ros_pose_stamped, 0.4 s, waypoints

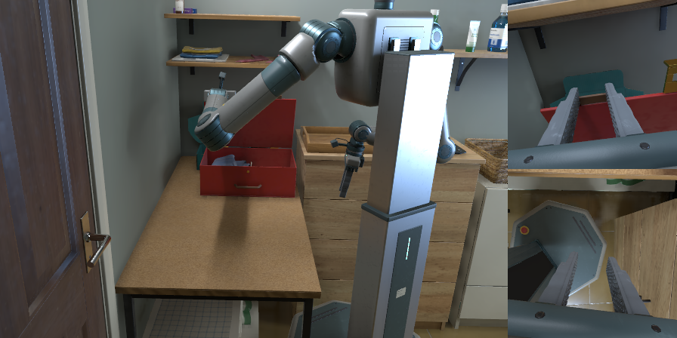R 171 -13 869, 14 8 -99, 76 -64 6, 44. L 689 259 1193, 85 -52 -12, -52 -85 0, 40. Base. Camera -1041 1154 1548, 80 -49 -34, -52 -86 2
right_pose: {position: {x: 0.1712, y: -0.0130, z: 0.8689}, orientation: {x: -0.903, y: -0.422, z: -0.083, w: 0.008}}
right_gripper: {position: 0.0442}
left_pose: {position: {x: 0.6888, y: 0.2587, z: 1.1930}, orientation: {x: 0.719, y: -0.203, z: 0.640, w: 0.181}}
left_gripper: {position: 0.0399}
base: {forward: 0.0000, left: 0.0000, turn_left: 0.000}

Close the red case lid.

right_pose: {position: {x: 0.1712, y: -0.0132, z: 0.8688}, orientation: {x: -0.903, y: -0.422, z: -0.083, w: 0.008}}
right_gripper: {position: 0.0446}
left_pose: {position: {x: 0.6837, y: 0.2619, z: 1.1910}, orientation: {x: 0.721, y: -0.200, z: 0.638, w: 0.182}}
left_gripper: {position: 0.0349}
base: {forward: 0.0000, left: 0.0000, turn_left: -0.001}
